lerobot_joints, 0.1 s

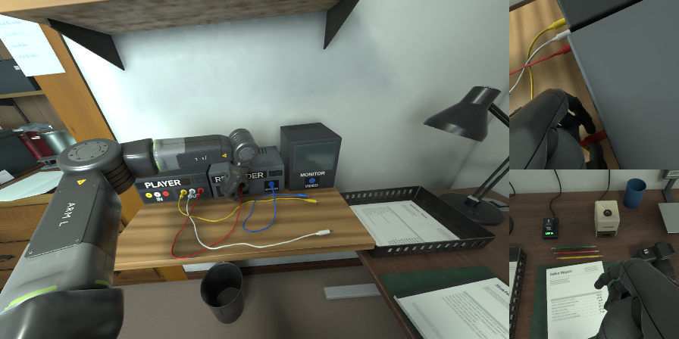R joints 138 64 -97 120 -89 101 -34, 459 -279 162, 38 42 -82, 18 -91 -38, 50, tips 15 2 125, 15 91 125, 7 43 74, -10 40 66, -21 39 60. L joints 130 55 -120 98 -91 96 -7, 527 378 33, 44 -11 -89, 55 -75 37, 6, tips 17 -32 107, 18 -60 108, 6 -45 62, -11 -43 56, -22 -42 51. Torso joints 181. Base. Head 33 22. Camera 158 50 407, 71 50 -50, 53 -84 -9
{"right_j1.pos": 137.6, "right_j2.pos": 63.6, "right_j3.pos": -96.7, "right_j4.pos": 120.3, "right_j5.pos": -89.4, "right_j6.pos": 101.3, "right_j7.pos": -34.5, "right_grip.pos": 52, "right_thumb_x.pos": 15.2, "right_thumb_y.pos": 2.4, "right_thumb_z.pos": 124.7, "right_index_x.pos": 14.9, "right_index_y.pos": 91.0, "right_index_z.pos": 125.0, "right_middle_x.pos": 6.6, "right_middle_y.pos": 43.4, "right_middle_z.pos": 73.6, "right_ring_x.pos": -10.0, "right_ring_y.pos": 40.3, "right_ring_z.pos": 66.3, "right_little_x.pos": -21.1, "right_little_y.pos": 38.8, "right_little_z.pos": 59.8, "left_j1.pos": 130.3, "left_j2.pos": 55.0, "left_j3.pos": -119.5, "left_j4.pos": 98.1, "left_j5.pos": -91.0, "left_j6.pos": 96.1, "left_j7.pos": -7.4, "left_grip.pos": 6, "left_thumb_x.pos": 17.0, "left_thumb_y.pos": -32.0, "left_thumb_z.pos": 107.0, "left_index_x.pos": 18.3, "left_index_y.pos": -59.7, "left_index_z.pos": 107.6, "left_middle_x.pos": 6.4, "left_middle_y.pos": -45.4, "left_middle_z.pos": 62.1, "left_ring_x.pos": -10.5, "left_ring_y.pos": -43.4, "left_ring_z.pos": 55.7, "left_little_x.pos": -22.1, "left_little_y.pos": -41.9, "left_little_z.pos": 50.8, "t1.pos": 180.6, "forward.pos": 0.0, "left.pos": 0.0, "turn_left.pos": 0.0, "pan.pos": 32.6, "tilt.pos": 21.9}

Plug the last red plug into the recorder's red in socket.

{"right_j1.pos": 137.6, "right_j2.pos": 63.6, "right_j3.pos": -96.7, "right_j4.pos": 120.3, "right_j5.pos": -89.4, "right_j6.pos": 101.3, "right_j7.pos": -34.5, "right_grip.pos": 52, "right_thumb_x.pos": 15.0, "right_thumb_y.pos": 2.7, "right_thumb_z.pos": 124.7, "right_index_x.pos": 15.4, "right_index_y.pos": 90.5, "right_index_z.pos": 124.9, "right_middle_x.pos": 6.6, "right_middle_y.pos": 43.4, "right_middle_z.pos": 73.7, "right_ring_x.pos": -10.0, "right_ring_y.pos": 40.4, "right_ring_z.pos": 66.2, "right_little_x.pos": -20.8, "right_little_y.pos": 38.7, "right_little_z.pos": 59.9, "left_j1.pos": 130.9, "left_j2.pos": 55.8, "left_j3.pos": -119.8, "left_j4.pos": 101.8, "left_j5.pos": -93.4, "left_j6.pos": 95.7, "left_j7.pos": -3.7, "left_grip.pos": 6, "left_thumb_x.pos": 17.1, "left_thumb_y.pos": -32.0, "left_thumb_z.pos": 106.2, "left_index_x.pos": 17.3, "left_index_y.pos": -61.4, "left_index_z.pos": 107.7, "left_middle_x.pos": 6.4, "left_middle_y.pos": -44.4, "left_middle_z.pos": 66.6, "left_ring_x.pos": -10.5, "left_ring_y.pos": -41.9, "left_ring_z.pos": 58.7, "left_little_x.pos": -22.1, "left_little_y.pos": -40.9, "left_little_z.pos": 53.3, "t1.pos": 180.6, "forward.pos": -0.1, "left.pos": -0.2, "turn_left.pos": 0.0, "pan.pos": 32.6, "tilt.pos": 21.9}
